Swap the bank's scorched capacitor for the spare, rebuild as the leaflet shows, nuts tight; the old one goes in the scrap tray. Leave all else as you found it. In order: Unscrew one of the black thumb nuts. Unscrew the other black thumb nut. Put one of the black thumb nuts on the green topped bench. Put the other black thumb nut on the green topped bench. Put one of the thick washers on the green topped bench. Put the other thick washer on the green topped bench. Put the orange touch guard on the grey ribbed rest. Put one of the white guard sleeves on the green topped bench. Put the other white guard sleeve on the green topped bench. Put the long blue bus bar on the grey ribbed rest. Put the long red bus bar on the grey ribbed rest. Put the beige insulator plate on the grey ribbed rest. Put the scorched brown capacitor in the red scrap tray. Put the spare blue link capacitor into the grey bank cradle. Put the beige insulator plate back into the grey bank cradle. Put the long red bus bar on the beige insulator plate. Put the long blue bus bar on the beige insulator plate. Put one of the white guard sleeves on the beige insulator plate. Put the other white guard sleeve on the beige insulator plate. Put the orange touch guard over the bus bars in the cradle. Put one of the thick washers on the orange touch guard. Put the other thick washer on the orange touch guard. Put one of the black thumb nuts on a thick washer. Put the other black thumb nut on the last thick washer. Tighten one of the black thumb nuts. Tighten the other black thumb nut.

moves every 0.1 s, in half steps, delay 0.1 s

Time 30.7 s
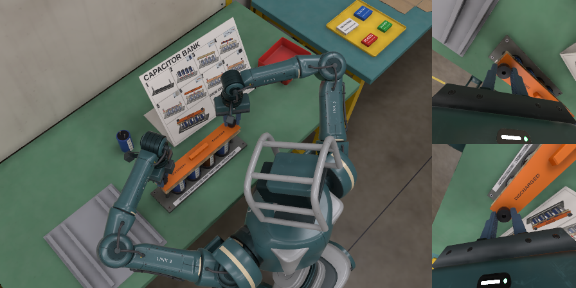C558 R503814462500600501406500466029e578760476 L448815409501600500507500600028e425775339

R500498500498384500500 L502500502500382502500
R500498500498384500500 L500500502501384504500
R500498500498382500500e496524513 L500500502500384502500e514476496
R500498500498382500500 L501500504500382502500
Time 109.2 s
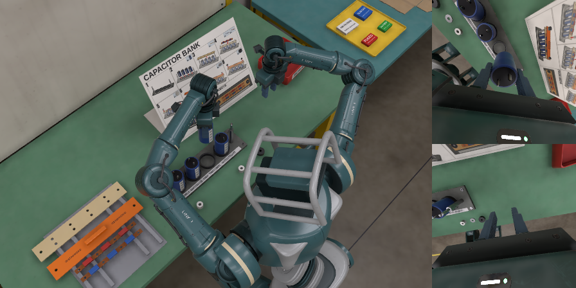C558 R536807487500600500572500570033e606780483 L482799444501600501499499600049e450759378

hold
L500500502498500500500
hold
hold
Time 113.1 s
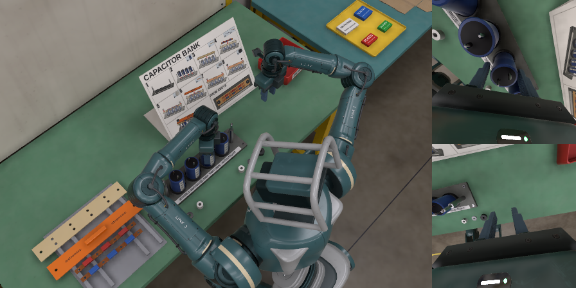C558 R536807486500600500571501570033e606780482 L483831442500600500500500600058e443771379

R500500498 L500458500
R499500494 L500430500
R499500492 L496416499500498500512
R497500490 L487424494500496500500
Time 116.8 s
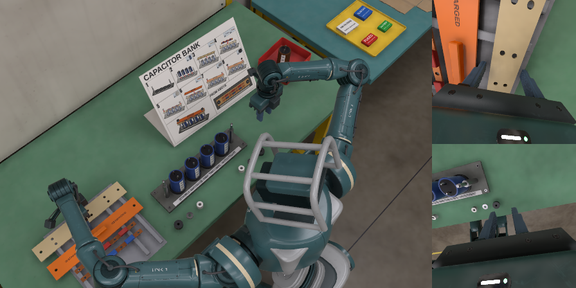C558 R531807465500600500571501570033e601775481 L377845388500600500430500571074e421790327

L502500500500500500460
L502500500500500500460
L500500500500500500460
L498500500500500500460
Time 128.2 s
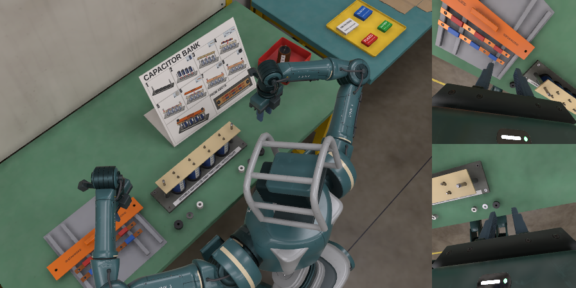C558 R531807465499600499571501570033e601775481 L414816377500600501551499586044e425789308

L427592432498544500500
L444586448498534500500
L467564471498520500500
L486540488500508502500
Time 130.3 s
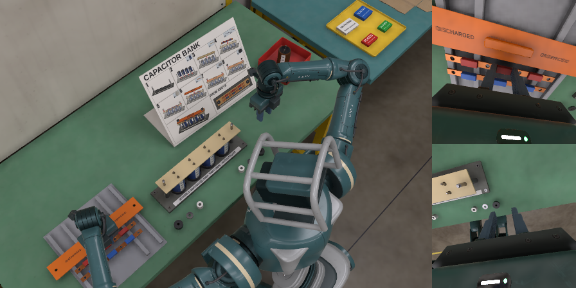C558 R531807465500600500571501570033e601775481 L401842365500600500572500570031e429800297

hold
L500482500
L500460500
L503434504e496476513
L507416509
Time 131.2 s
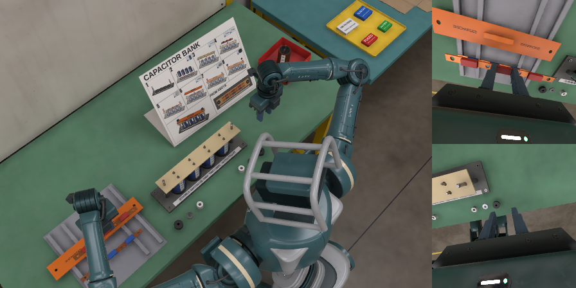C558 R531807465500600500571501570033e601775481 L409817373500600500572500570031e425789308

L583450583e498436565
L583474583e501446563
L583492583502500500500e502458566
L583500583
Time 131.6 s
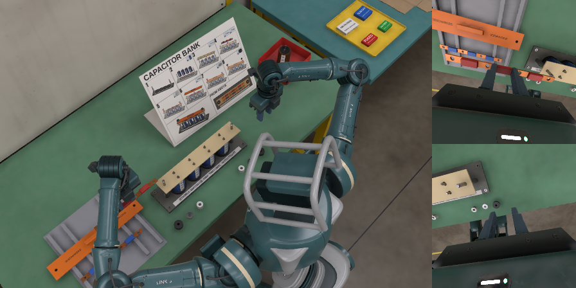C558 R531807465500600500571501570033e601775481 L427807391500600499572500570031e425777323

L583502583
L583502585
L585502584502498500500e519468588
L585500584e527468589
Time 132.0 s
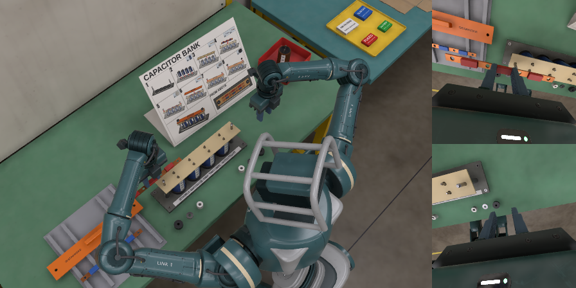C558 R531807465500600500571501570033e601774481 L445807409500600499572500570031e427770343

L583500583e534472590
L581502583e540478591
L579502579e546484588
L576504574e546490580
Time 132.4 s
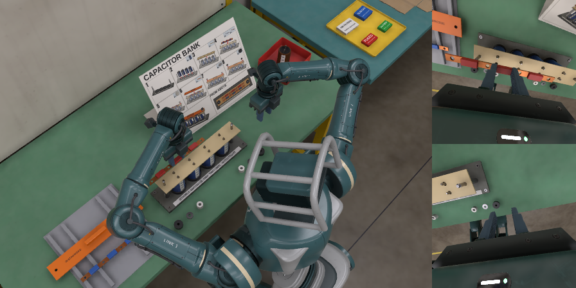C558 R531807465500600500571500570033e601775481 L464807428500600499571500570031e436765363

L555520555e533500560
L533538533
L513544516
L503538506
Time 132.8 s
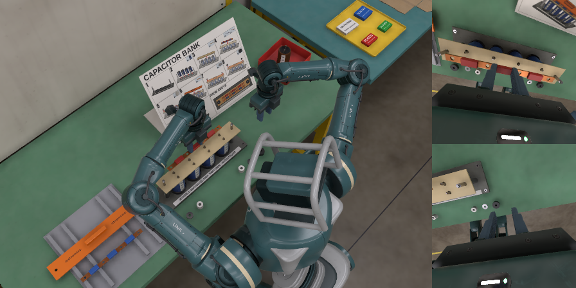C558 R531807465500600500571501570033e601775481 L474813438500600500571500570031e440767372

L500522500
L498508498
hold
L500500500
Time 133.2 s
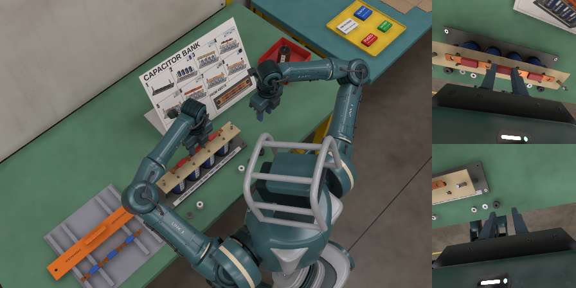C558 R531807465500600500571501570033e601775481 L474817438500600500571500570031e439768372

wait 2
L500502500
L500504500
L500512500
L500518500
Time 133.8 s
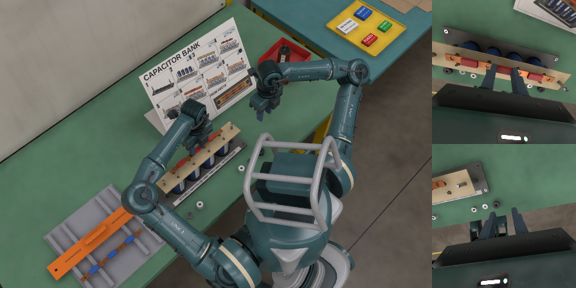C558 R531807465500600500571501570033e601775481 L474818438500600500571500570031e439769373

L500520500
L500516500
L500508500
hold
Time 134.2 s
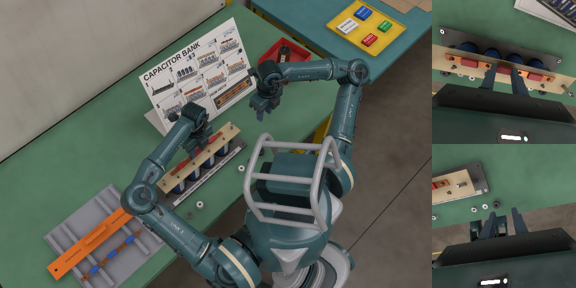C558 R531807465500600500571501570033e601775481 L474822438500600500571500570031e438770373

hold
L502502500500500500510
L502502500500500500507
hold
L500502500
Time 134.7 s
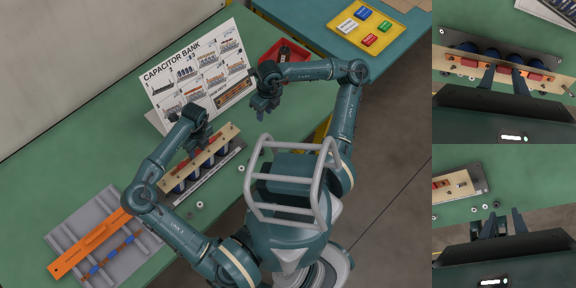C558 R531807465500600500571501570033e601775481 L474822438500600500571500570038e438770373

L500492500
L500472500
L500450500500500500503
L498436498e515470494
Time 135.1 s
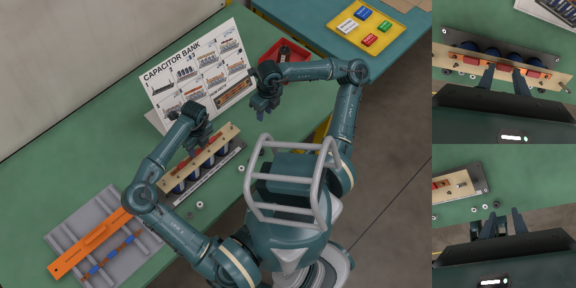C558 R531807465500600500571501570033e601775481 L474816438500600500571500570041e440768372

L486446486500500500503
L471470466
L449492441
L429498420
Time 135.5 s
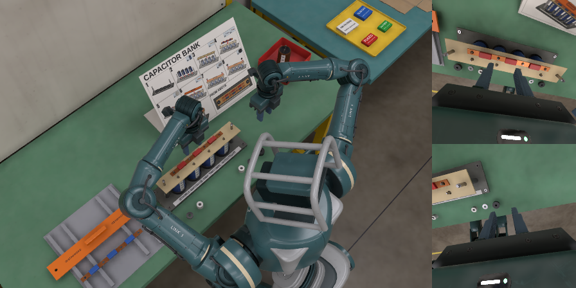C558 R531807465500600499571501570033e601775481 L468808431500600500571500570044e436766364

L419500407e452516398
L417500405498502500500e460518393
L417500403e468526396
L417500403e474534395
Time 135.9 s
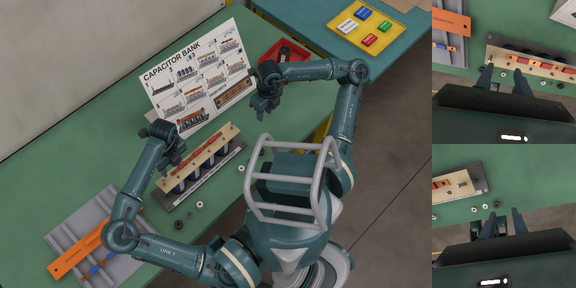C558 R531807465499600499571501570033e601775481 L450808410500600500572499570044e427770341

L417500403e483538397
L417498403e491538402
L417502403e498542407
L417510403e503546413
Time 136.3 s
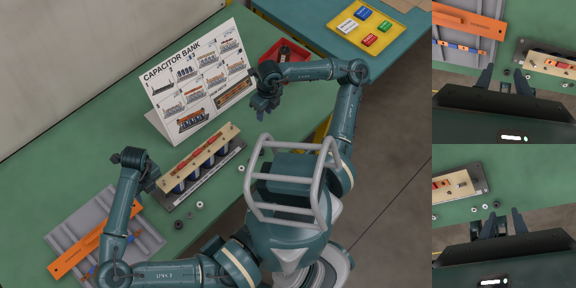C558 R531807465500600499571501570033e601775481 L432808389500600501572499570044e425779318

L415530404e509554412
L415562404e515564413
L422586409498502500500e520568420
L429596418e526560429
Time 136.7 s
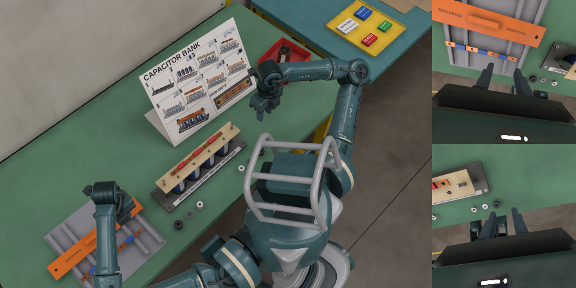C558 R531807465500600499571501570033e601775481 L415821368500600501572499569044e428793299

L446586439
L471566466
L488540486
L495516497
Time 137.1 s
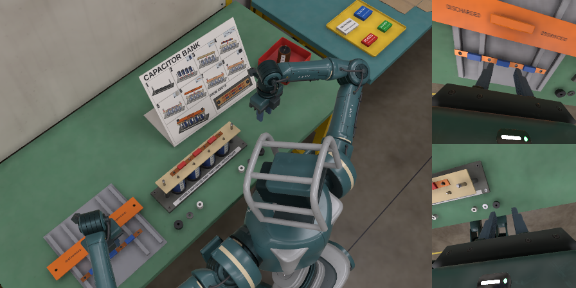C558 R531807465500600499571501570033e601775481 L407835359500600500572500569044e432800291

hold
hold
L500516500
L500530500500498500500
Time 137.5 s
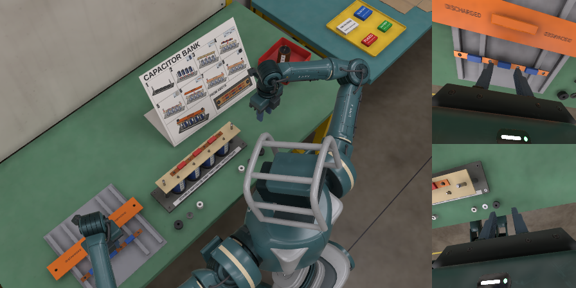C558 R531807465500600500571501570033e601775481 L407837359500600500572500569044e432800291

L500532500
L500524500
L500514500
L500504500
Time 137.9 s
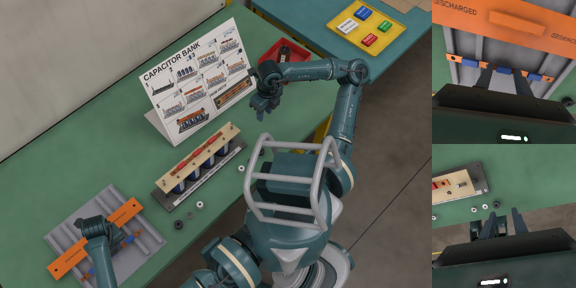C558 R531807465500600500571501570033e601775481 L407842359500600500572500570044e433802290

hold
L500500500500500500460
L500500500500500500460
L500500500500500500460
hold
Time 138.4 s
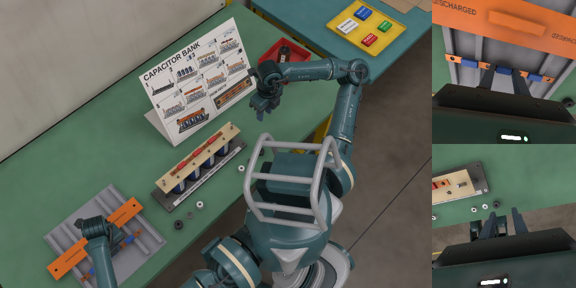C558 R531807465500600500571501570033e601775481 L407842359500600500572500570032e433802290

hold
hold
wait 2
L500482500
L500460500
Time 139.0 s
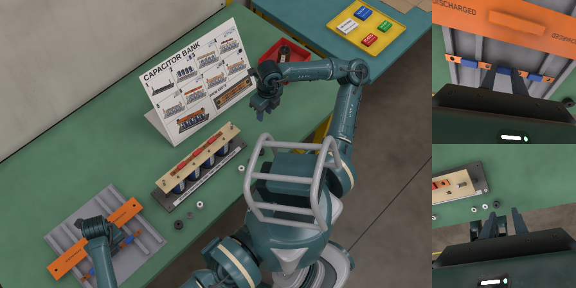C558 R531807465500600500571501570033e601775481 L407841359500600500572500570031e433801290

L503434504
L507414509
L526408528
L546408550
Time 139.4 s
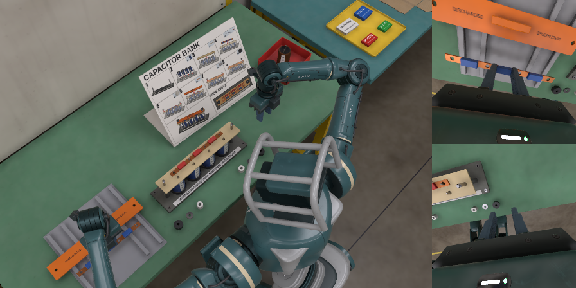C558 R531807465500600500571501570033e601775481 L410824362500600501572500570031e430797295

L563414569e479440562
L575424580e482432571
L581450585e487440573
L582476587e491450574
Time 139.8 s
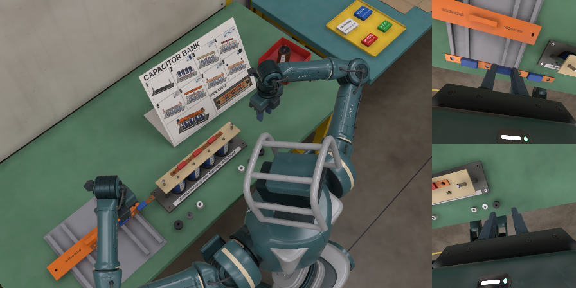C558 R531807465500600500571501570033e601774481 L425808378500600500572500570031e426783310

L582492587e494458580
L582500587502498500500e498460581
L582502587e505462584
L582502587e509464590
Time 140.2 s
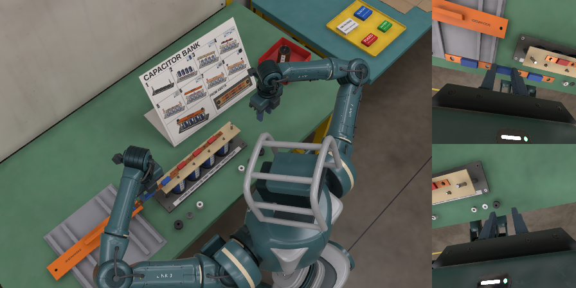C558 R531807465500600500571501570033e601775481 L443807397500600500571501570031e426774328

L582502587e516466595
L582502587e524468595
L582502587e533470596
L580502587
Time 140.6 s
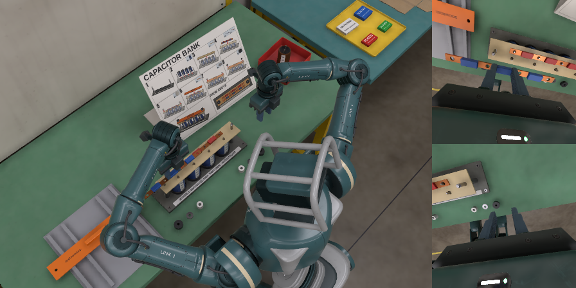C558 R531807465500600500571501570033e601775481 L461807416500600499571501570031e431766350

L577502583
L572506578
L553522559
L532538536e516506536
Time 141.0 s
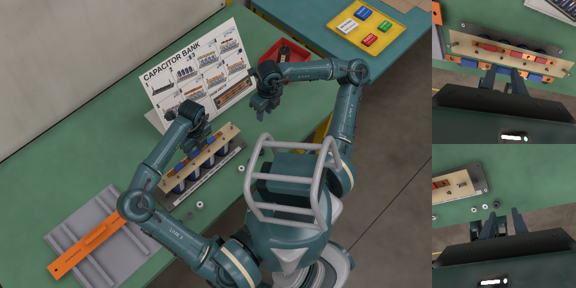C558 R531807465500600500571501570033e601775481 L476809432500600499571501570031e440764368

L513544516e502510516
L503538506
L500524500
hold
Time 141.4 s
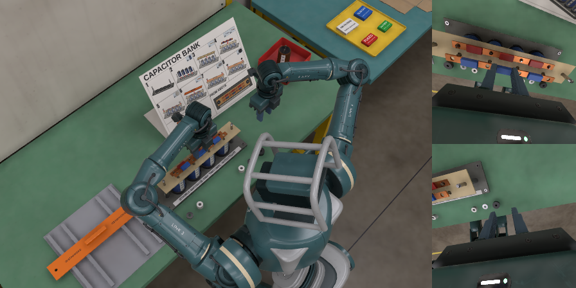C558 R531807465500600499571501570033e601775481 L478817434500600500571500570031e439766371

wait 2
L500502500
L500506500
L500514500
L500520500
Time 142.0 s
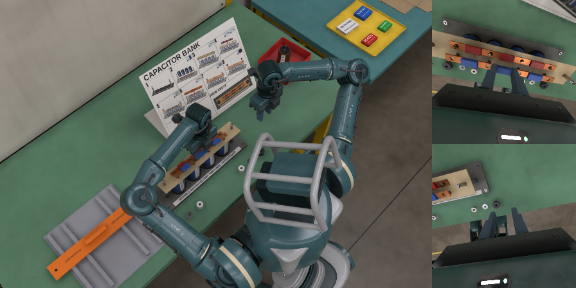C558 R531807465500600500571501570033e601775481 L478818434500600500571500570031e439767371

L500518500
L500514500
L500508500
hold
